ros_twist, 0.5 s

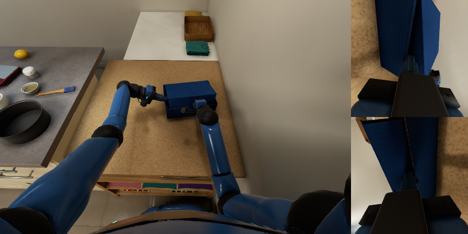R 637 -141 110, 82 7 -57, -57 -5 -82, 0. L 693 27 103, 8 -87 -49, 3 -48 87, 0. Base. Head -3 54. Camera 99 -4 752, 58 -3 -81, -5 -100 0

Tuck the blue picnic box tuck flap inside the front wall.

right_twist: {linear: {x: 0.000, y: 0.000, z: 0.000}, angular: {x: 0.00, y: 0.00, z: 0.00}}
right_gripper: {position: 0.000}
left_twist: {linear: {x: 0.001, y: 0.013, z: 0.023}, angular: {x: 0.00, y: 0.00, z: 0.00}}
left_gripper: {position: 0.000}
cmd_vel: {linear: {x: 0.000, y: 0.000}, angular: {z: 0.000}}
head: {pan: 0.00, tilt: 0.00}
